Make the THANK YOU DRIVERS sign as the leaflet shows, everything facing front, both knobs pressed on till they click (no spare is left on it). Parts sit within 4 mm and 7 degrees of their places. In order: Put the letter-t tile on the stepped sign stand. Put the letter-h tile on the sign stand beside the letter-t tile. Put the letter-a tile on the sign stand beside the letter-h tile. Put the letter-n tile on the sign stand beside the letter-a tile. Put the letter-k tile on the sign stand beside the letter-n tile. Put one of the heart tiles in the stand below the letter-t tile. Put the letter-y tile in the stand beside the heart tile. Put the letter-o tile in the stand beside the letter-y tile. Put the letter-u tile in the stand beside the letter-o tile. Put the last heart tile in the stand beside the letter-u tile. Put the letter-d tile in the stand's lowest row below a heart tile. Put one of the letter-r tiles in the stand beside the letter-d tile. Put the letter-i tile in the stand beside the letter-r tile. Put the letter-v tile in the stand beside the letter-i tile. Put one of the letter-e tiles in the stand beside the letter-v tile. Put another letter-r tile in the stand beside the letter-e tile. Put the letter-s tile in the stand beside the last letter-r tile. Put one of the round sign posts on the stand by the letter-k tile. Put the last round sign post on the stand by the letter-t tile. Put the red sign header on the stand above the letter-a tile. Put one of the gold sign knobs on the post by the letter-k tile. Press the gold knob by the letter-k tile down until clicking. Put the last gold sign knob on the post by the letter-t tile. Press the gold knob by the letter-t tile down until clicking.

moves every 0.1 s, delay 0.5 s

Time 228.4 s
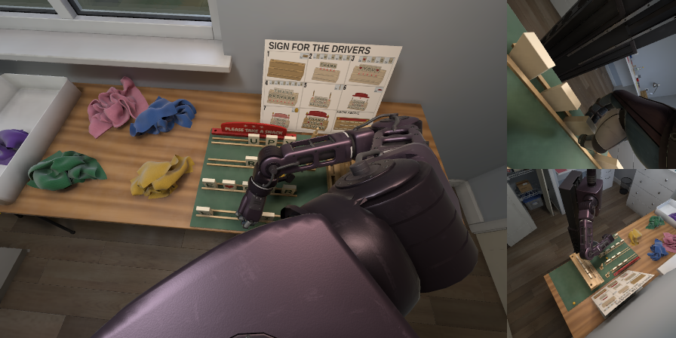C565 R494648284464593511488507401026t512520604i519558605m505558605r492534555l482533550e573588307 E468564

hold
Rt501506500i500496499m499496499
Rt501507499i500496499m499496498
Rt501507499i500496499m500496498
Rt501507499i500496499m500496499
Rt501507498i500496498m500496498
Rt501508498
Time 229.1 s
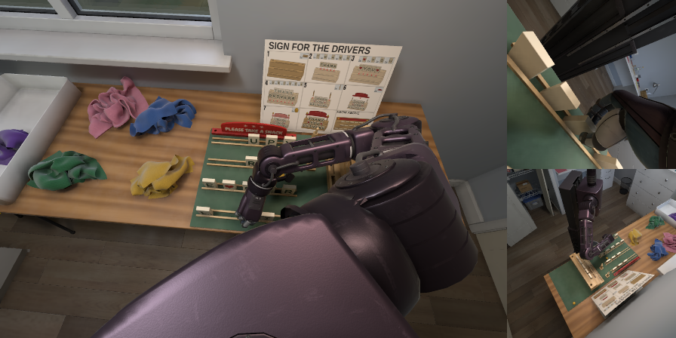C565 R494648284464593511488507401018t512524604i518555604m504555604r492534555l482533550e573588307 E468564

Rt500508498
Ri499497499
hold
hold
R500496499
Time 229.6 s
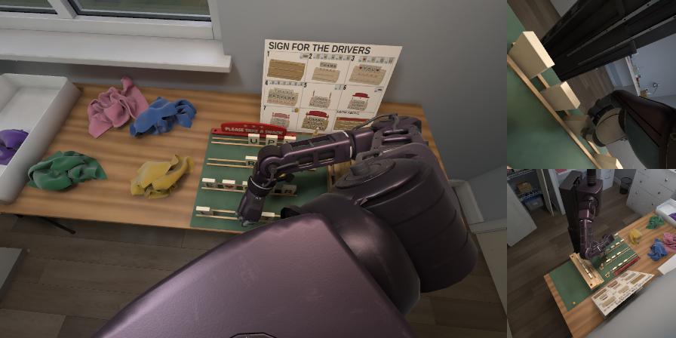C565 R494648284464593511488507401009t513530604i519551604m503551603r492534555l482533550e573588307 E468564

R500491499
R502483502498501500500
R505475507496503501500
R513470518493506502500
R521468528489510503500
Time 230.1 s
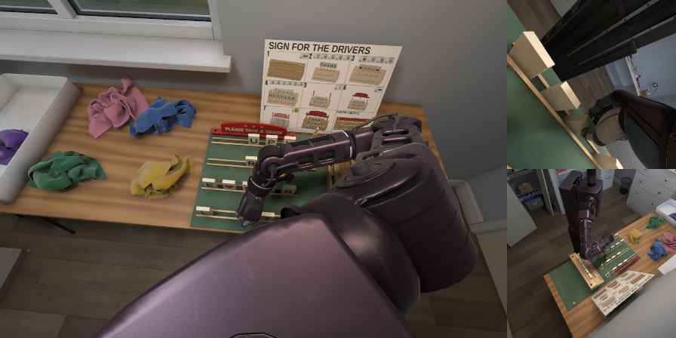C565 R494648284464593511488507401009t513531604i518551603m503551602r492534555l482533550e573588307 E468564

R530467539485514505500
R536468546483517508500
R539468550483518510500
R540469551484519511500
R542474546490522510500
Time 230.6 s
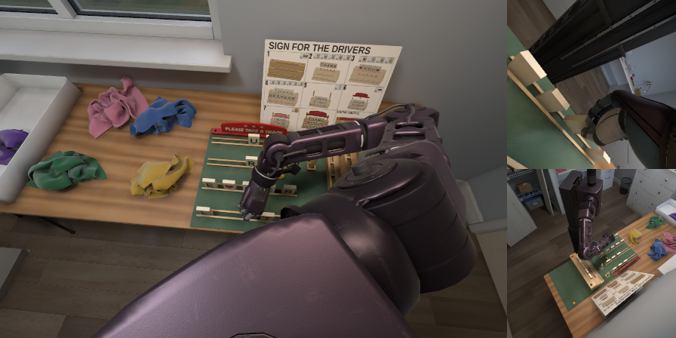C565 R497638287463593507484501401008t513531604i518552603m503551602r492534555l482533550e578580308 E468564

R547480540496526506500
R552489530503531497500
R557498523508536488500e508444476
R561504517510540479500e506449471
R562508513509541474500
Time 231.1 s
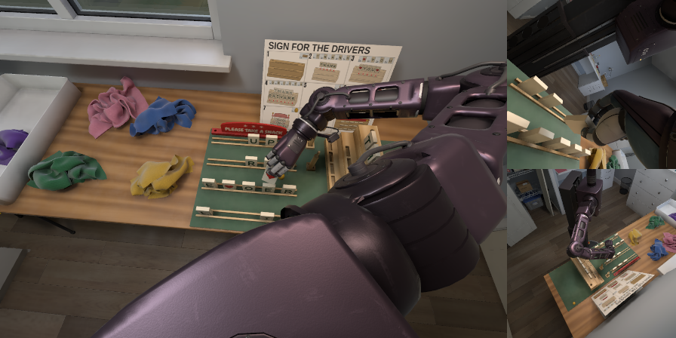C565 R515621310450586494459470414008t513531604i518552603m503551602r492534555l482533550e591555303 E468564

R560511512506540473500
R555513512504537474500
R544516511502530478500
R531516508500522484500
R516514505499512491500
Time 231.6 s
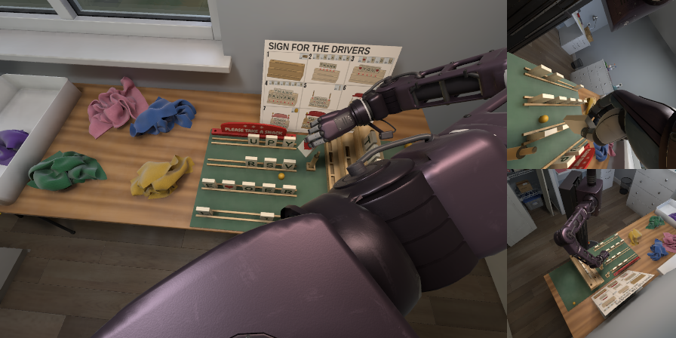C565 R544617326464589527415481451008t513531604i518552603m503551602r492534555l482533550e596528293 E468564

R505510502500505496500
R500505501
hold
hold
hold
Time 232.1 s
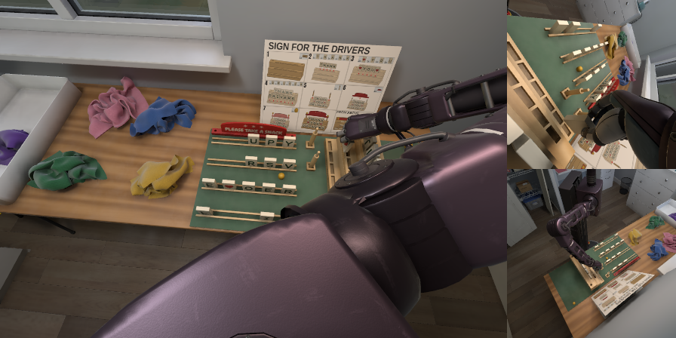C565 R572624332523590536403522508008t513531604i518552603m503551602r492534555l482533550e596520287 E468564

hold
hold
R498500500
hold
hold
hold
